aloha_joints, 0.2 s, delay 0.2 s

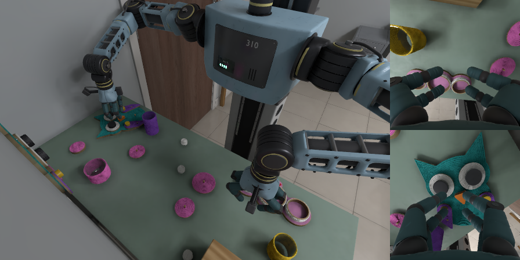R joints 57 89 -74 115 -98 75 -21, 374 -402 64, 0 0 -100, -66 -75 0, 27, tips 18 -22 131, 19 21 131, -19 22 131, -19 -22 131. L joints 98 70 -110 134 -97 79 -13, 347 231 102, 0 0 -100, 23 -97 0, 35, tips 18 26 110, 19 -26 110, -19 -25 110, -19 26 110. Torso joints 669. Base. Camera 625 281 618, -52 -47 -72, -67 74 -1
[1.712, 1.226, -1.925, 2.331, -1.692, 1.379, -0.231, 0.31, 0.018, 0.026, 0.110, 0.019, -0.026, 0.110, -0.019, -0.025, 0.110, -0.019, 0.026, 0.110, 1.000, 1.557, -1.295, 2.013, -1.707, 1.309, -0.375, 0.24, 0.018, -0.022, 0.131, 0.019, 0.021, 0.131, -0.019, 0.022, 0.131, -0.019, -0.022, 0.131, 0.669, 0.000, 0.000, 0.000]

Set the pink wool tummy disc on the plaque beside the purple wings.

[1.707, 1.226, -1.929, 2.331, -1.699, 1.374, -0.230, 0.31, 0.018, 0.025, 0.110, 0.019, -0.026, 0.110, -0.019, -0.026, 0.110, -0.019, 0.025, 0.110, 1.167, 1.136, -1.317, 1.481, -1.730, 1.438, 0.172, 0.49, 0.018, -0.036, 0.131, 0.019, 0.036, 0.131, -0.019, 0.035, 0.131, -0.019, -0.035, 0.131, 0.671, 0.000, 0.000, 0.000]
